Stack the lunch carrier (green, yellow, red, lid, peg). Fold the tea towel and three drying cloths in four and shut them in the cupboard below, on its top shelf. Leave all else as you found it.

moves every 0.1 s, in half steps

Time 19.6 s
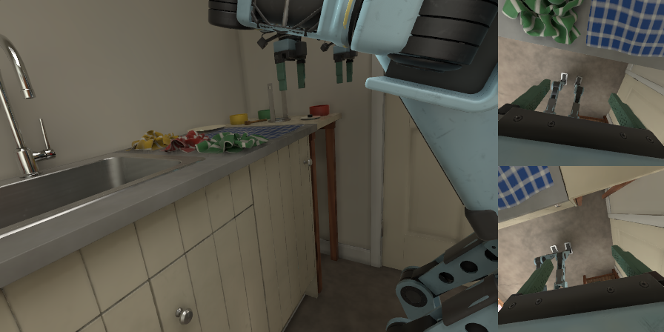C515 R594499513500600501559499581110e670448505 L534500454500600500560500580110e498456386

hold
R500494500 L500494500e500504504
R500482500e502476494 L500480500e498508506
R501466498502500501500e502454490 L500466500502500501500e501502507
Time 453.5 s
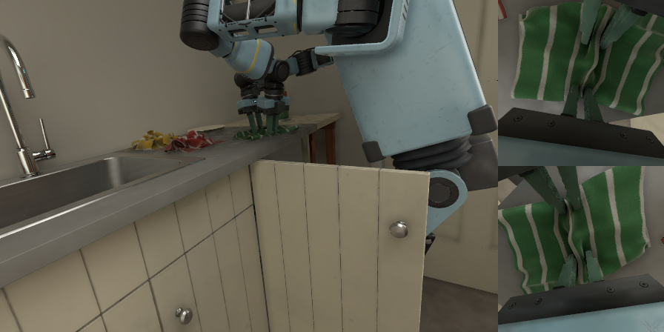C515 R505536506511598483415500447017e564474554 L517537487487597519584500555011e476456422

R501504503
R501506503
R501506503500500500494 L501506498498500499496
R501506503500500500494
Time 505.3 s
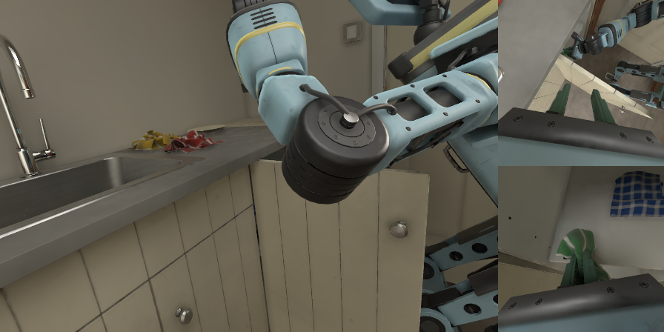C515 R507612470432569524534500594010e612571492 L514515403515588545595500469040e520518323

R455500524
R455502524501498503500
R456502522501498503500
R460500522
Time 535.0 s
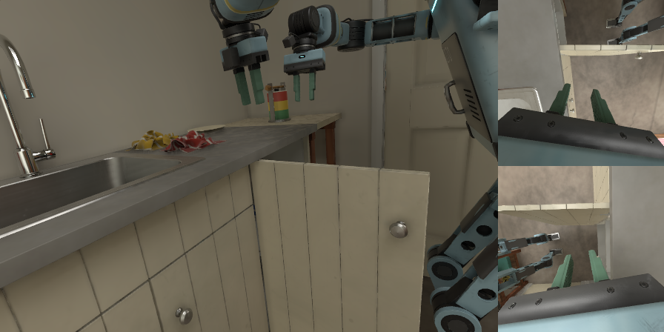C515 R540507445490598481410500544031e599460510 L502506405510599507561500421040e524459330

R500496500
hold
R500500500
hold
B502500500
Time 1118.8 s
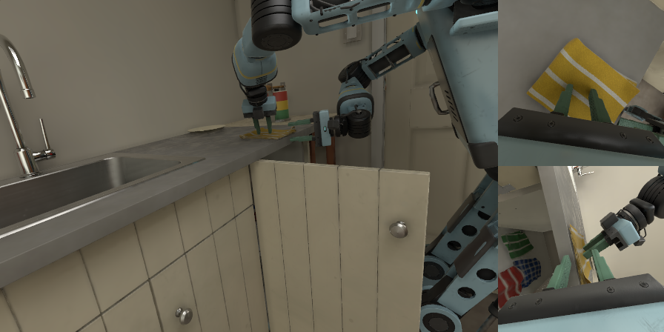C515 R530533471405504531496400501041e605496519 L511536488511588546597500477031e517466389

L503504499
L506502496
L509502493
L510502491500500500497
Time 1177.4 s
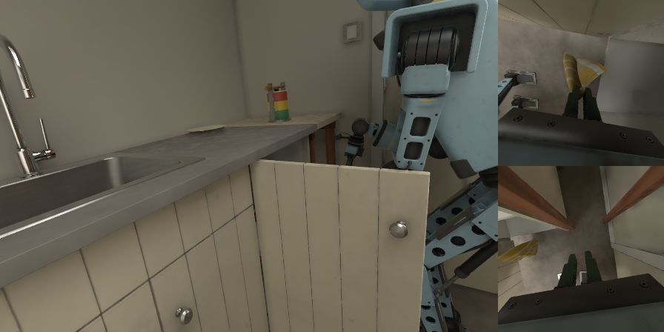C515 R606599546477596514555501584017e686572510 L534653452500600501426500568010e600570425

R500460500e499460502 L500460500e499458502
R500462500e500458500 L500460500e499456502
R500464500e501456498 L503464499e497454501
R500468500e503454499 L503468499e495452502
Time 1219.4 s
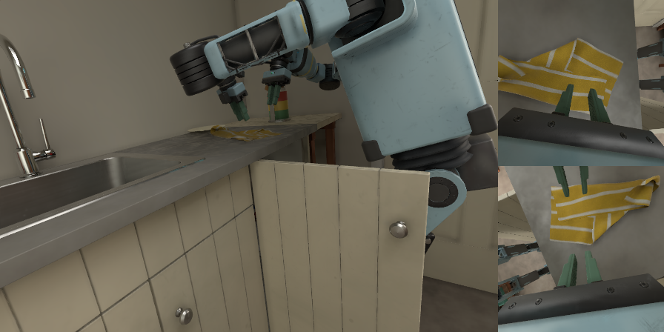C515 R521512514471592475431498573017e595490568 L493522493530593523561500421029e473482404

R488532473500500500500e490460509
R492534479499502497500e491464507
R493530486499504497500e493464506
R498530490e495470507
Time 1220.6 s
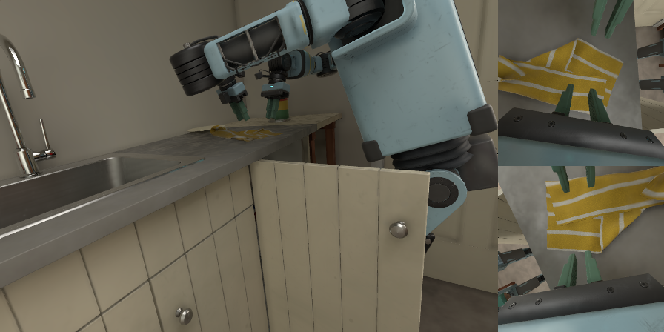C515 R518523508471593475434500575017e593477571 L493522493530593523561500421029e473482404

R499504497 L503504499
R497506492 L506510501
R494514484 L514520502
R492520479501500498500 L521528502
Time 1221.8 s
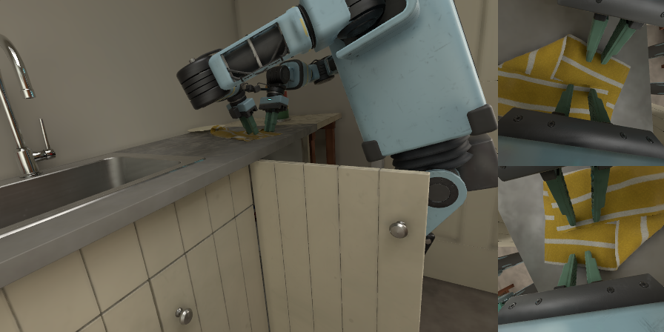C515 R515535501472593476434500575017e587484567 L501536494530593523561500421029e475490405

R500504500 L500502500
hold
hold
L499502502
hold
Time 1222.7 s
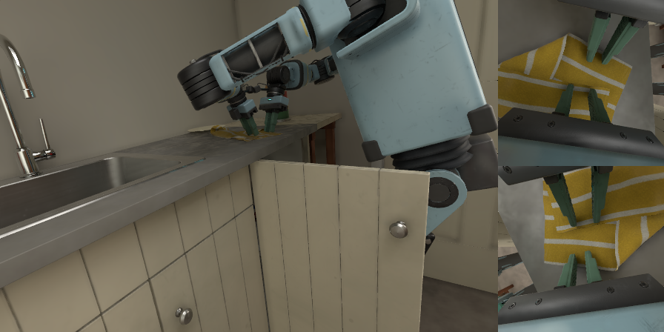C515 R515535501472593476434500575017e587485567 L501537494530593523561500421029e475491405

L500504500
hold
L500504500
hold
L493504497
L484504491
L476504485
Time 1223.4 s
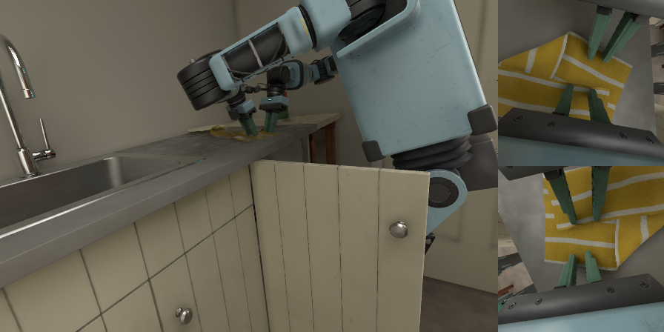C515 R515535501472593476434500575017e587485567 L499537493530593523561500420029e475491404

L472504484
R500504500 L472504484
L472504484
R500502500 L472504484
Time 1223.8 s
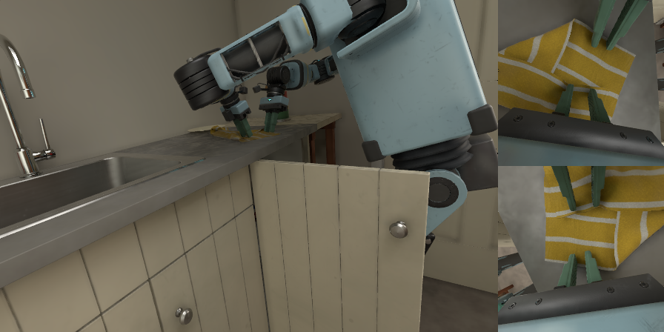C515 R515535501472593476434500575017e587485567 L494537490530593523561500420029e474490400

L472504484
L472504484
L472504484
L472502484
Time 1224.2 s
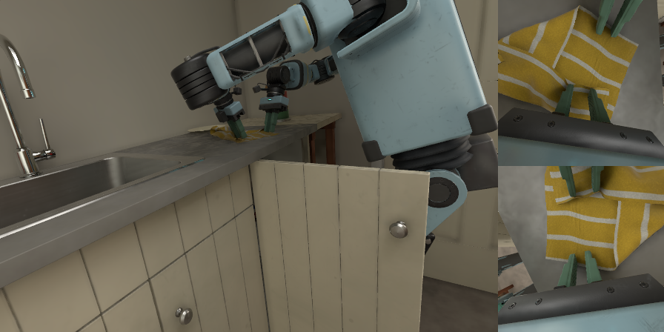C515 R515535501472593476434500575017e587485567 L489537487530592523561500420029e474490397

L470504483
L471504486
L472502484
L472504484
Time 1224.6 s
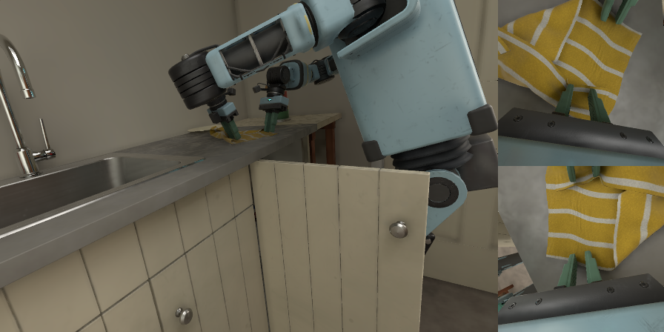C515 R515535501472593476434500575017e586485567 L483537484530593523561500420029e473489394

R500504500 L472504484
L472502484
L472504484
R502502501 L471504486
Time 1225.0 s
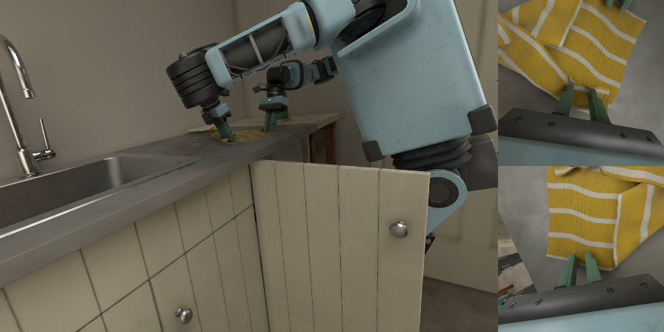C515 R515535501472593476434500575017e587485566 L478537481530593523561500420029e473489392

L472504484
L472504484500500500497
L472504484500500500490
L472504484499500502505
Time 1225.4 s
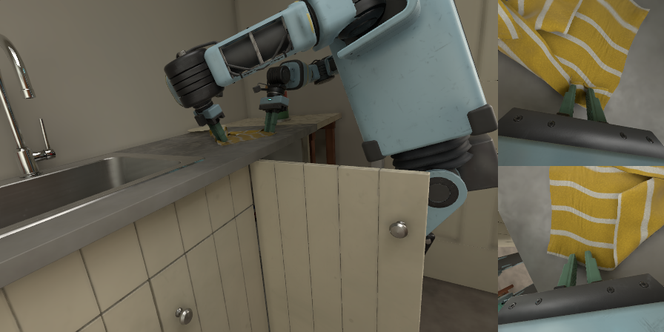C515 R515535501472593476434500575017e587485567 L473537478530592523561500420020e473488389

R499504502 L472504484499500502509
L479504489
L490504493
hold
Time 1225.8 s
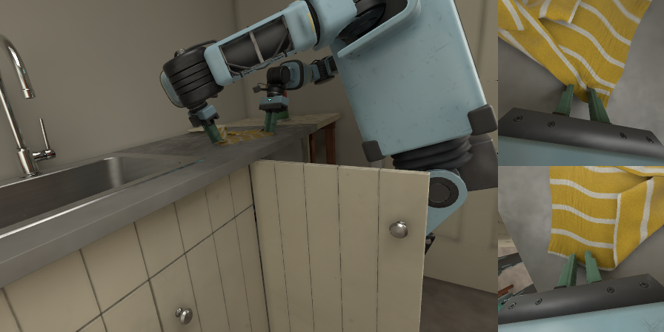C515 R515535501472593475434500575017e587485567 L468537475530592523561500420028e473488388

L496504498
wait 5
R500502500
L498502499
L492502494
L483502488
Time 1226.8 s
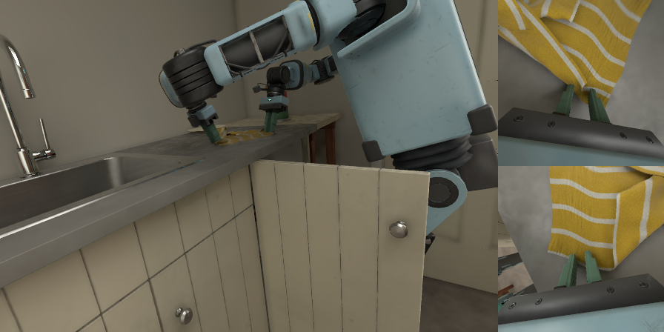C515 R515535501472593475434500575017e587485567 L467537475530593523561500420028e473488388

L478502484
L479502482
L480502485
L482502486
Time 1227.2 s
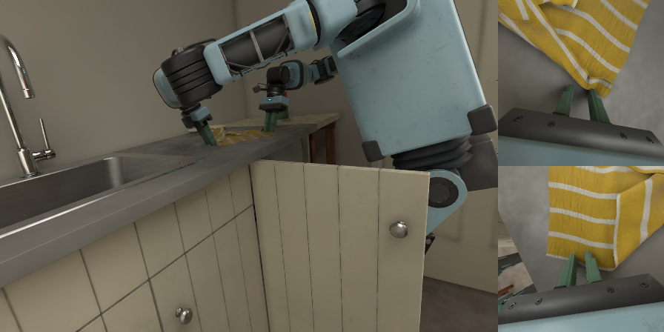C515 R515535501472593476434500575017e587485567 L463537471530593523561500420028e473487386

L482502486
L482502486
L480502485
L480502485
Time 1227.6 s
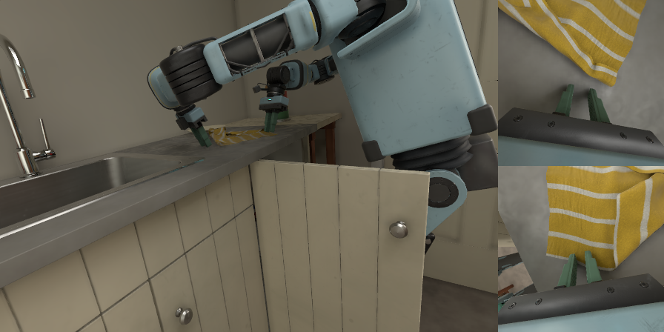C515 R515535501472593476434500575017e587485567 L459538468530593523561500420028e473487384

L480504485
L480504485
L485506489
hold
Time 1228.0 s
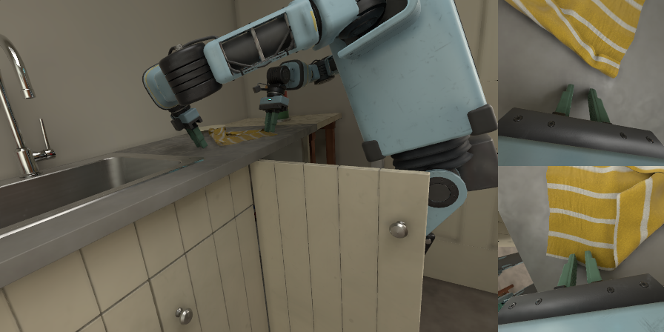C515 R515535501472593476434500575017e587485567 L456538466530592523561500420028e473487383

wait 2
L497504497
R499498502 L496500494
R499492502 L492492492497500501500
R498486499 L492482492
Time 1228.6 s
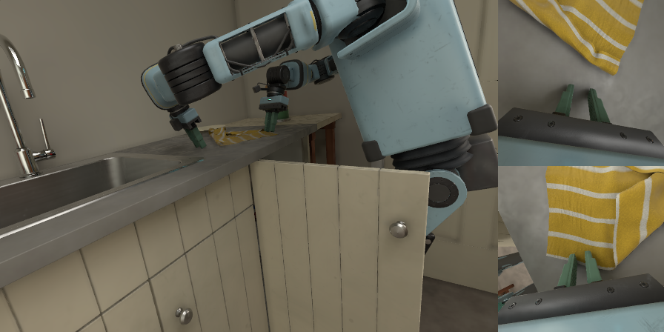C515 R515535501472593476434500575017e587484567 L455537465530593522561500421028e473487383

R498480499500502500500 L496476494499502502500
R499480497501504498510 L499476493498502504506
R499478493502510494500 L505476498496506505500
R500478489507516490514 L512476503494510508509
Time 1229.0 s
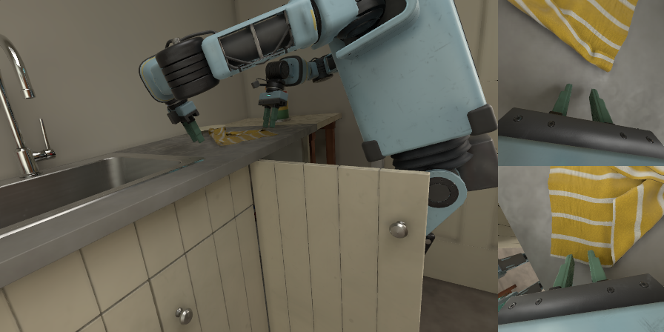C515 R514530500473594477437500578027e585482566 L455532463528594520559500419034e472484382

R502478486507518488500 L517478505493510512500
R503480484507520488510 L519480506491510511505
R502480486507520488500 L521480507491512511500
R501482487507518490500 L517482507493510510500
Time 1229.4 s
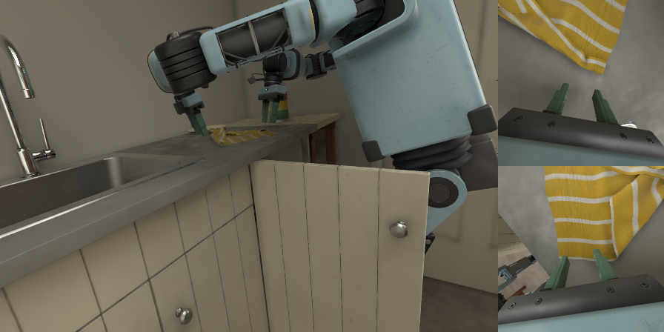C515 R515526497479597486449501586046e577478563 L459527465521597512552500415045e471481385

R499488491505512493500 L511488505495506507500
R500494496504506495500 L506492502498504504500
R501498498 L504498502499502502500
hold
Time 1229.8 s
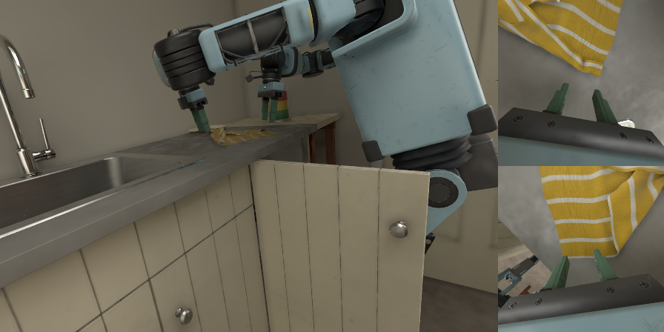C515 R515524496482598490454500589046e574477561 L461525465518598510549500413045e471480386

hold
hold
L504502502
R499504497501502498500 L508504506500502500500
R499510493502502496500 L519510512498506504500
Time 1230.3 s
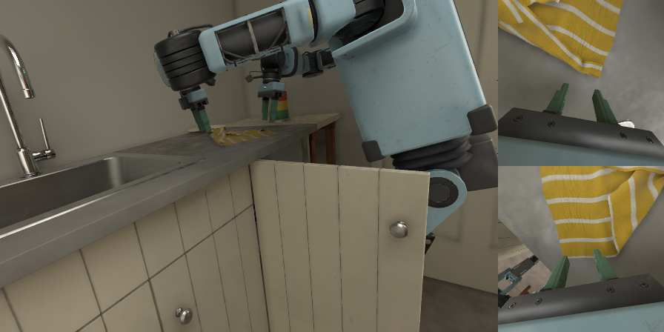C515 R515524496482598491455500589046e573477560 L461525466518598510549500413045e471480386

R498514490502504494500 L528514516498506506503
R497516488503506493500 L534518521496508505500e500500520
R496518485504506491503 L536518522495508507500
R497520486503506493500 L536520522497508507500
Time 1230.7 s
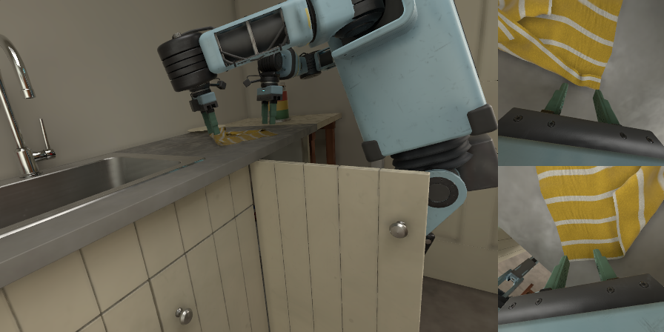C515 R514527493487599494458500591049e569478557 L468529470514599506544499410048e471481391

R498522488502504494500 L532522518498508506500
R499524493502502494500 L522524514498506504500
R500524496 L512524507
R499524497 L504524502
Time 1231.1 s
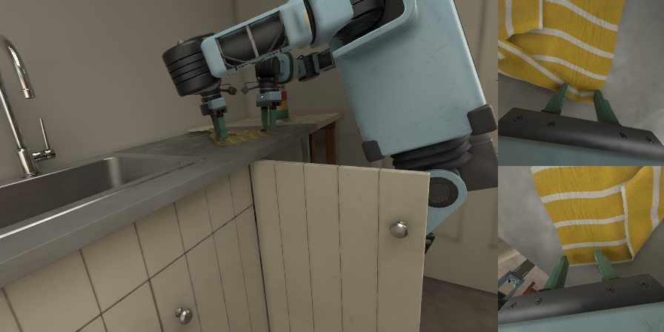C515 R514533491491599495460501592049e567480554 L474534473511599504540499408048e472483394

R498522499e501504498 L500522500
R500516500 L500516500
R500508500 L500508500500500500497
R500504500500502500500 L500504500500500500490
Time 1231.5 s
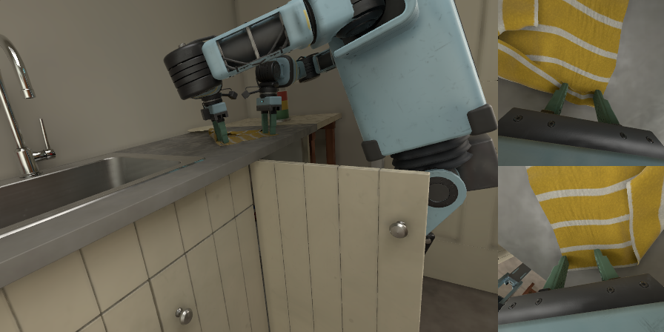C515 R514536491491599495460501592049e567481554 L474537473511599504540500408046e472485394

R500502500500502500497 L500502500500500500505
R500502500500500500496 L500500500500500500509
hold
R501500498500500500503
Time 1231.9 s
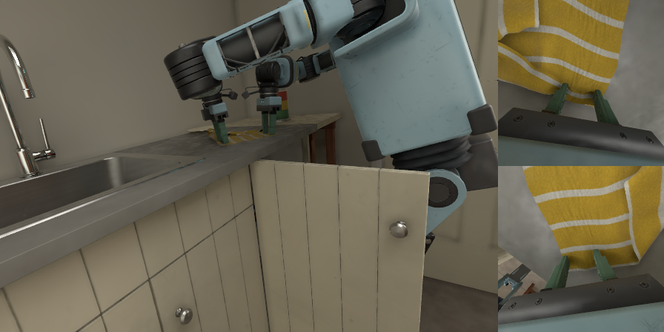C515 R514536491491599496461500592045e567481554 L474537473511599504540500408048e472485394

hold
hold
hold
R499502502 L500502500
R499506502 L500506500
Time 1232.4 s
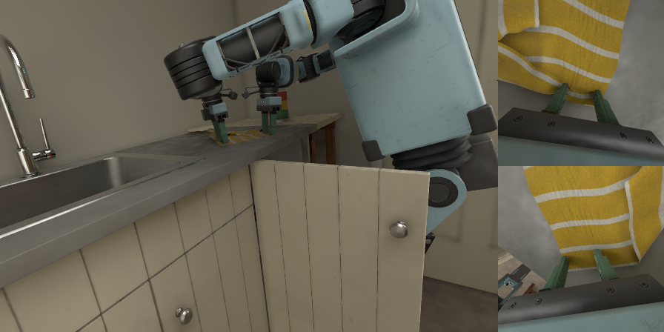C515 R514536491491599496461500592048e567481554 L474537473511599504540500408048e472485394

R500508500 L500508500
L500510500
hold
R500508500
hold
L500508500
hold
hold
R500506500
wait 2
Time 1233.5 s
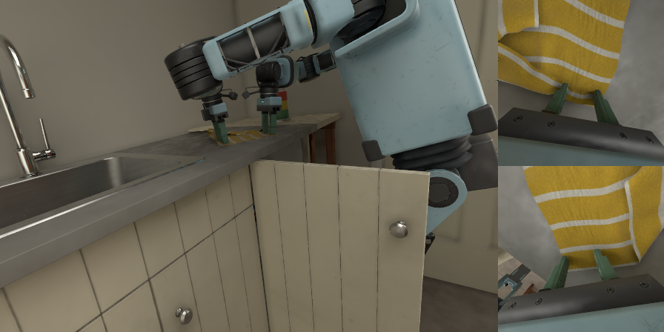C515 R514536491490599496461500592048e567481554 L474538473511599504540500408048e472485394

hold
R500508500 L500506500
R500508500500500500490 L500508500498500499492
R500506500500500500490
hold
R500508500500500500504
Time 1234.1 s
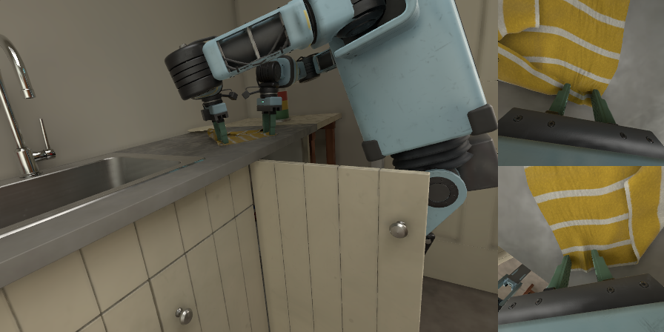C515 R514536491490599496461500592038e567481554 L474538473511599504540499408040e472485394

R500508500500500500497 L500508500501500498494
hold
hold
hold
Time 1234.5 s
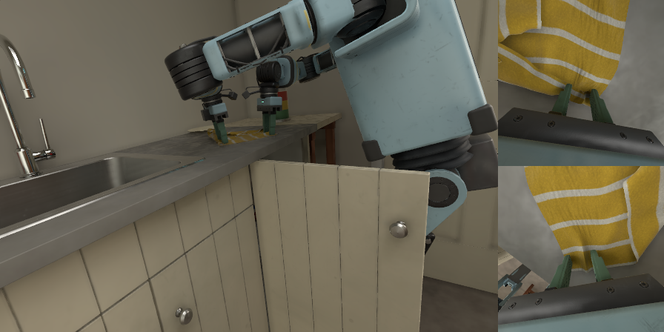C515 R514536491490599496461500592036e567481554 L474538474511599504540499408034e472485394

R499508502501500498492 L501508498500500500493
hold
L500510500
hold
R499506502500500500494 L500508500498500499494
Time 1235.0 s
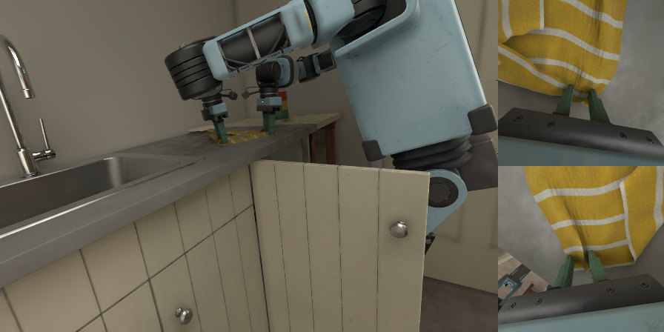C515 R514536491490599496461499592028e567481553 L474538473511599504540499408028e472485394

hold
R499508502
hold
R500508500500500500494 L500510500500500500494
